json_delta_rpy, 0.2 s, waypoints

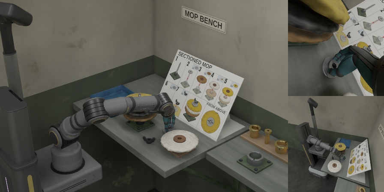R 504 -155 25, 0 0 -100, 86 51 0, 28, tips 13 18 104, 18 58 105, 3 60 105. Base. Camera -678 -1549 1180, 53 70 -48, 79 -61 -2

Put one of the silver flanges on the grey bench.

{"arm": {"position": {"x": 0.1, "y": -0.5, "z": -5.7}, "rotation": {"roll": 0.0, "pitch": -0.1, "yaw": -0.2}, "grip": 0.17, "thumb": {"thumb_x": 1.0, "thumb_y": 16.7, "thumb_z": -4.0}, "index": {"index_x": -0.6, "index_y": -8.0, "index_z": -1.9}, "middle": {"middle_x": 0.8, "middle_y": -6.9, "middle_z": -2.0}}, "base": {"forward": 0.0, "left": 0.1, "turn_left": 0.0}}
